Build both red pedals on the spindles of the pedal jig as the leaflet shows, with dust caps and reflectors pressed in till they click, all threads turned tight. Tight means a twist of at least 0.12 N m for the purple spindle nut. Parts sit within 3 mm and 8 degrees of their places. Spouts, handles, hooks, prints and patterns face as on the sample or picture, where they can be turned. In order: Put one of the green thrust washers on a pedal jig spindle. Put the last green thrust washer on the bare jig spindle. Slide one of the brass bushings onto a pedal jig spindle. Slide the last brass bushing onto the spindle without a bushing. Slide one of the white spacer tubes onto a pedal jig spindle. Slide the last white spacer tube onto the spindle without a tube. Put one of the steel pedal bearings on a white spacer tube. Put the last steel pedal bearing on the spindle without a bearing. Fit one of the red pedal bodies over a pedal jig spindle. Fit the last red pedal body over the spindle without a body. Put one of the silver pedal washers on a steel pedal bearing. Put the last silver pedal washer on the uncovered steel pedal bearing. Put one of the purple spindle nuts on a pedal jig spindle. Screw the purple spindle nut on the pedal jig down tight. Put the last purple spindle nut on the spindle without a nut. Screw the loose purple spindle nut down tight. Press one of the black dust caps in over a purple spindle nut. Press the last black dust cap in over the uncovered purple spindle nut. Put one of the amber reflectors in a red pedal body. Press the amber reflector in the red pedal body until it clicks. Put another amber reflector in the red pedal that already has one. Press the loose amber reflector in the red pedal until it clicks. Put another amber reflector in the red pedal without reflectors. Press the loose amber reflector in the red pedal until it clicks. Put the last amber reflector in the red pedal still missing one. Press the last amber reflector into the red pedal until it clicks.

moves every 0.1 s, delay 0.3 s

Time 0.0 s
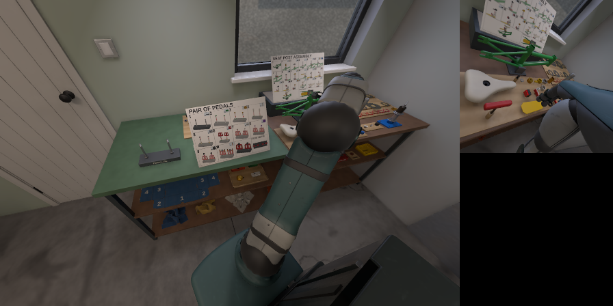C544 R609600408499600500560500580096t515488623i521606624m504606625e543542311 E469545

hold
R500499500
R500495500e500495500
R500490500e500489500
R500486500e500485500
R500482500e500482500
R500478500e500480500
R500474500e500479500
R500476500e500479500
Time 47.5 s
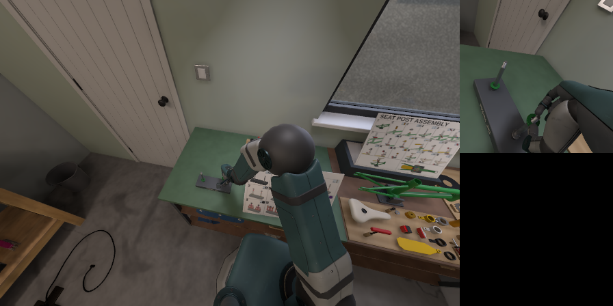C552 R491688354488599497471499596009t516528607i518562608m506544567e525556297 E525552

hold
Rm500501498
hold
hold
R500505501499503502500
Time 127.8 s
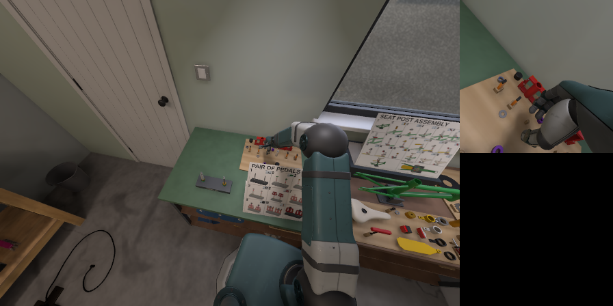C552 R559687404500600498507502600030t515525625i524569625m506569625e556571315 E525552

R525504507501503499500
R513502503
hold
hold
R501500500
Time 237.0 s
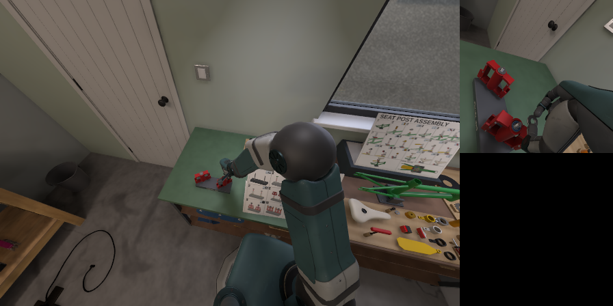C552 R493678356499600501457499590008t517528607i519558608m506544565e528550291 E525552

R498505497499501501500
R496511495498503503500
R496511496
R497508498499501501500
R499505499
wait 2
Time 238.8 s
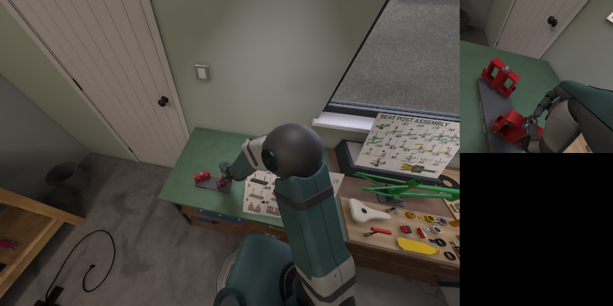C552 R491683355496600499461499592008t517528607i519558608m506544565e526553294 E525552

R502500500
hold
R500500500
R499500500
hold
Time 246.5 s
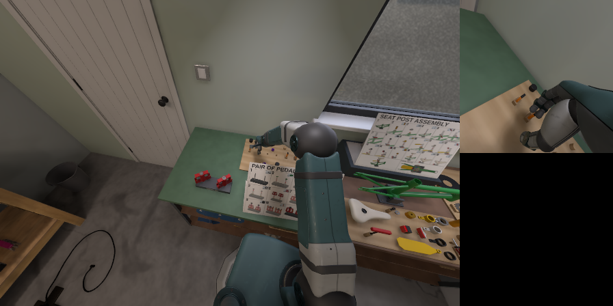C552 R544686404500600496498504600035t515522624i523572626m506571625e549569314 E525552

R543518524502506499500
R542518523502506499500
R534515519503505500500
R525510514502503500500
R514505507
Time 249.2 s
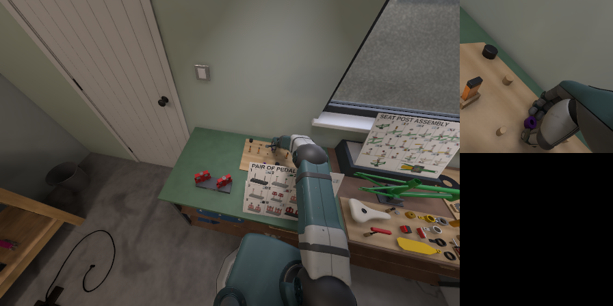C552 R574708424500600502515498599025t515526624i523566626m506566625e563601326 E525552

Rt500504500i500494500m500495500
Rt500499500i500498500m500495500
Rt500503499i500498499m500499499
Rt500508498i499496498m500498498
Rt501514497i499494498m500496498
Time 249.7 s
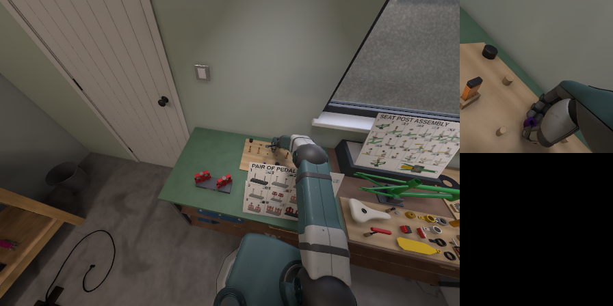C552 R574708424500600502515498599015t515529625i524558626m506560626e563601326 E525552

hold
Rt501512497i499494498m500495498
Ri499493498m499494497
hold
hold
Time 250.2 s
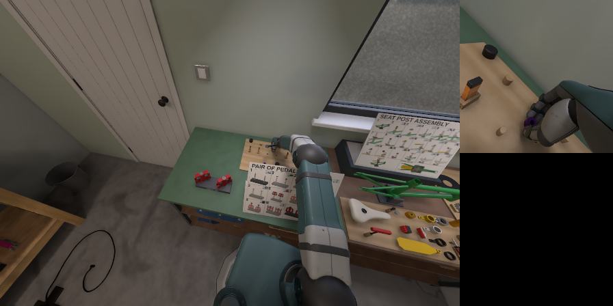C552 R574708424500600502515498599013t515531624i524558626m507560626e563601326 E525552

R500492500
R498483499
R493478496500499500500
R486479491500498500500t502512496
R475481484499496500500
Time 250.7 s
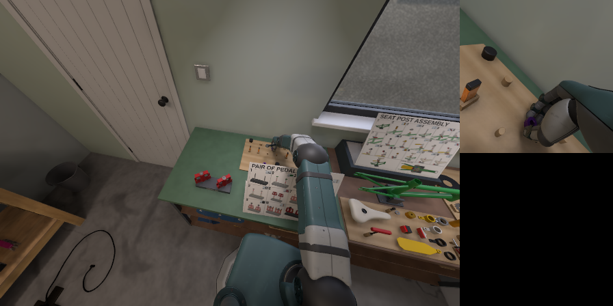C552 R574706424500600502515498599012t515531624i524558626m506559625e563600325 E525552

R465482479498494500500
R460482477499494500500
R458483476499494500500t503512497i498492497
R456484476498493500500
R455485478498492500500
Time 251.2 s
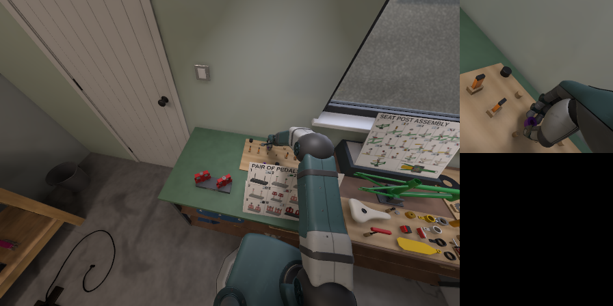C552 R561695416500600501507499600012t515532624i524558626m506559625e558585322 E525552

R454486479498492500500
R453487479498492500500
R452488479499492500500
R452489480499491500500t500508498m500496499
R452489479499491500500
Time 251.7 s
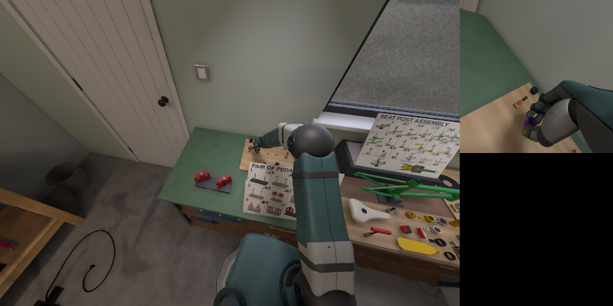C552 R537687403500600499493501600010t516532624i524557625m506558625e548571315 E525552

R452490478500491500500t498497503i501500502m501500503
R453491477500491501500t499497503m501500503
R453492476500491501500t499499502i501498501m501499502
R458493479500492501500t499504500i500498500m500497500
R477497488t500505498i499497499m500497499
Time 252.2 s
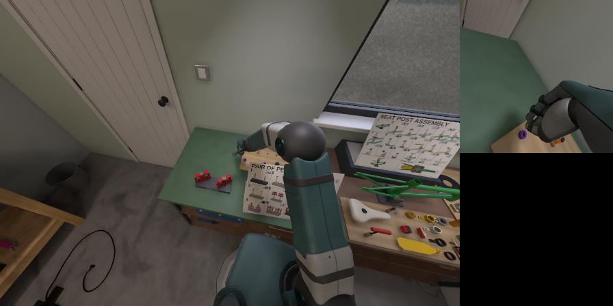C552 R512681391501600499476502597000t516540623i523552625m506553624e537563308 E525552

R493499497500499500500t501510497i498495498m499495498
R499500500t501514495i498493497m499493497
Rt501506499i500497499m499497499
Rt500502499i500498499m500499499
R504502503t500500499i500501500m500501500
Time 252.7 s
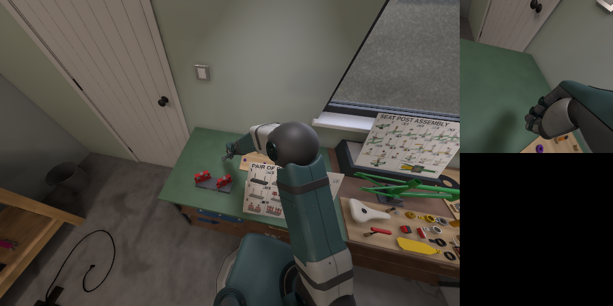C552 R499679384500600499468501595000t515542624i523550625m506550625e531560303 E525552

R510506509499502500500t500492500i501508501m501509500
R517512515499504500500t500484500i502517501m500518500
R525519520499505500500t500482501i500520500m500519500
R531523522499506500500t500486500
R534525521499507500500t500493500
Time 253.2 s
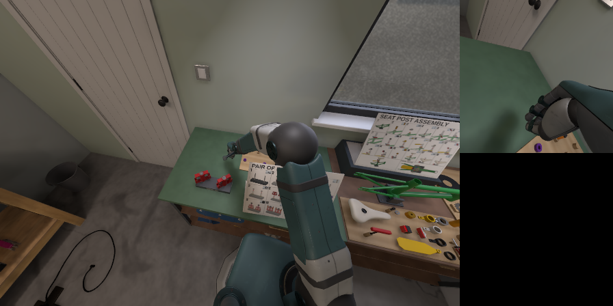C552 R502680387501600498470502595001t515539624i524554626m506555625e531561305 E525552

R534526519500507500500i499502500
R532526517502506500500
R527523513502505500500
R520517509501504500500
R512509506501502500500
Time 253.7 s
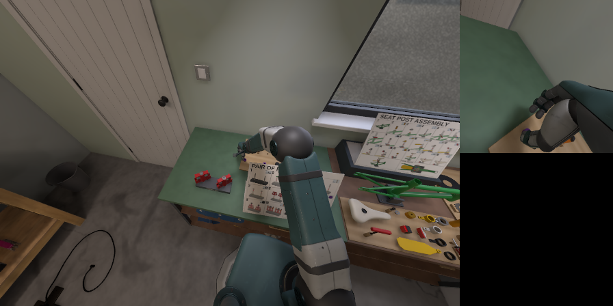C552 R518694398501600497482503598034t515522624i524572625m506571625e537572314 E525552

R506503502
R502501500
hold
hold
hold
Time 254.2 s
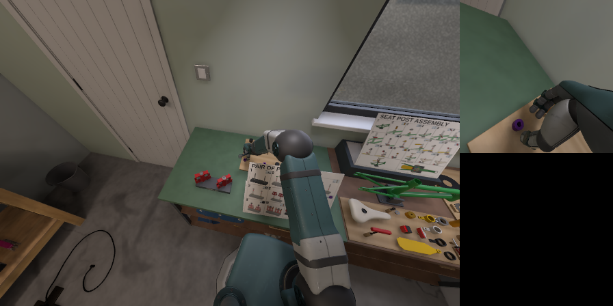C552 R525700402500600498486502599034t515522624i524571625m506571625e541579319 E525552

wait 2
R497507499
R494513499500499500500
R494514500
R497512500
R499510499
R500508499
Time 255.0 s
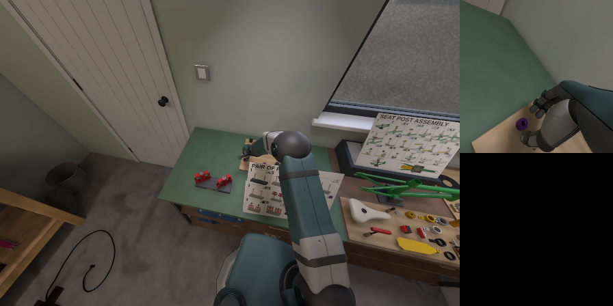C552 R524703402500600498485502599034t515522624i524571625m506571625e540582320 E525552

R500505500
hold
R500500500
hold
Rt500505500i500495500m500495500
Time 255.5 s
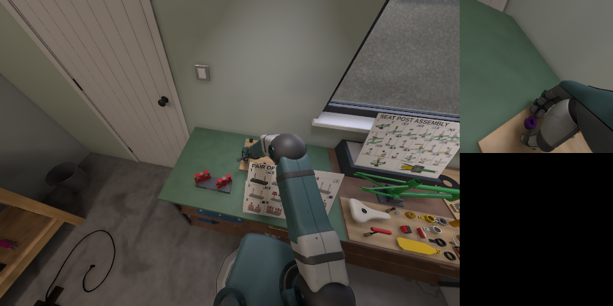C552 R523708402500600498485502599034t515522624i524571625m506571625e539585321 E525552

hold
Rt500505500i500495500
Rt500504500i500494500m500495500
Rt500504500i500495500m500495500
Rt500504500i500494500
Rt500504500i500494500m500495500
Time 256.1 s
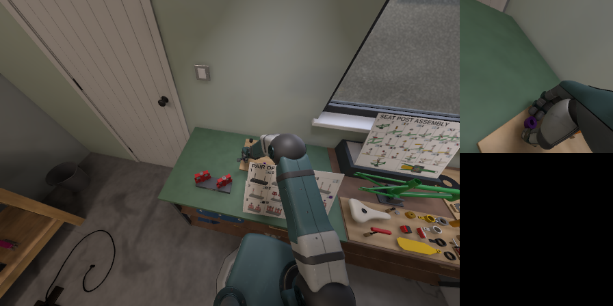C552 R523708402500600498485502599024t515527624i524566626m506566625e539585321 E525552

Rt500504500i500494500m500495500
Rt500499500i500499499m500495500
Rt500504499i500497499m500499499
Rt501509497i499496498m500498498
Rt501515496i499494498m500497498
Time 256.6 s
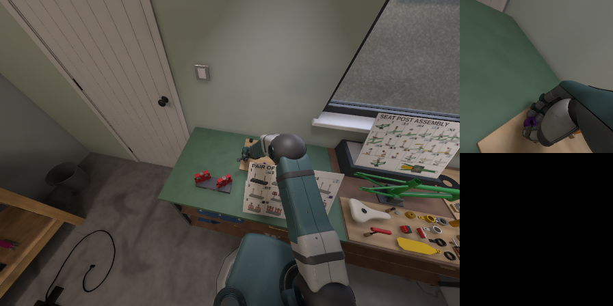C552 R523708402500600498485502599014t515530625i524559626m506560626e539585321 E525552

Ri499493498m500496498
Rm500495498
hold
hold
R500491500t502512497
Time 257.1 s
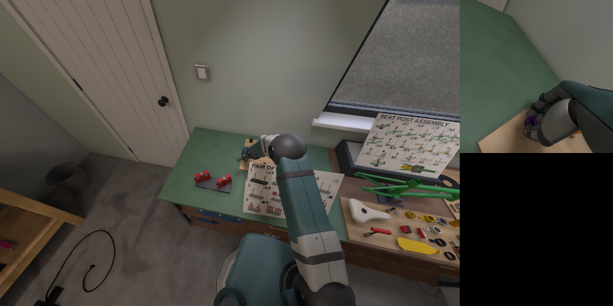C552 R523708402500600498485502599012t515532624i524559625m506560625e539585321 E525552

R498481499500499500500
R493476497499498500500
R485476494498497500500
R473475490498495500500
R463473485497493499500
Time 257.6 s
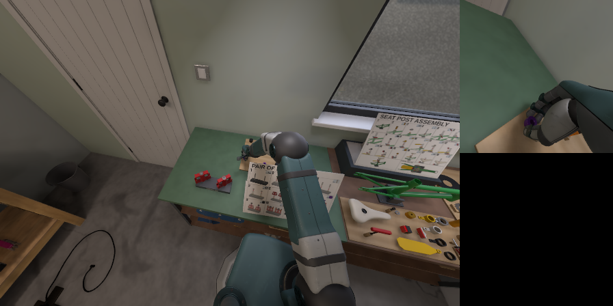C552 R522703401500600498484502599012t515533624i525559626m507560625e539582320 E525552

R458474480498492499500
R457477476499492500500
R457480473500492500500
R456482471501491501500
R456483470501491501500t503512496i498492497
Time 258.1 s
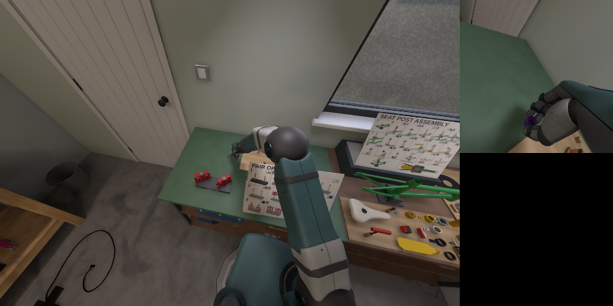C552 R505689393502600495473505596012t515533624i525559626m507560625e533571313 E525552

R456484470501491501500
R456485470502490501500
R456486469502490501500
R457488469501491501500
R459489470501491501500
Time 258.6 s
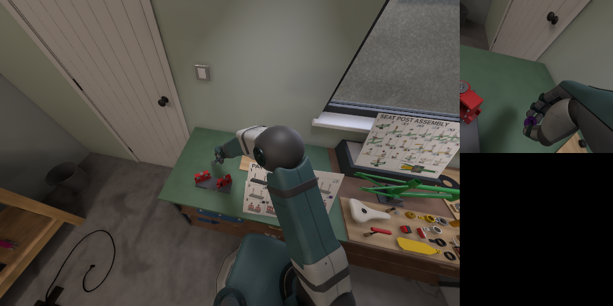C552 R482679377501600498456502590012t516532624i525559625m507559625e524561302 E525552

R468491476501493501500
R477494483500495501500
R487497491t502510497i498493498m499496498
R495499497500499500500t502508498i498494498m499497499
R499500499
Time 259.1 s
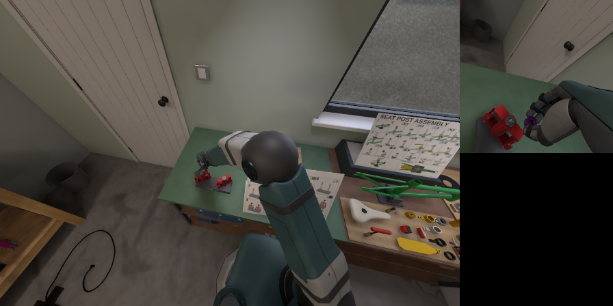C552 R463674363500600501443499582012t516532624i525559625m507559625e517556293 E525552

Rm500497499
hold
hold
hold
R498506498
R496511496500499501500
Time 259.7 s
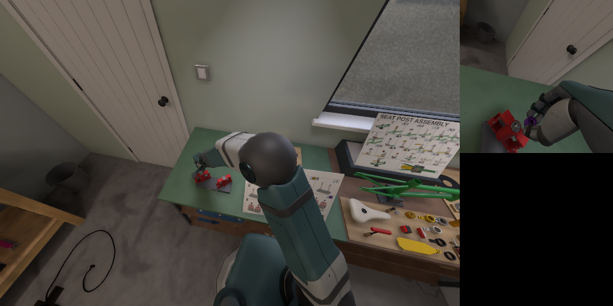C552 R460673361500600500441499581012t516532624i524559626m506559625e516556292 E525552

R496511497
R498509498
R499506499
R500503499
hold
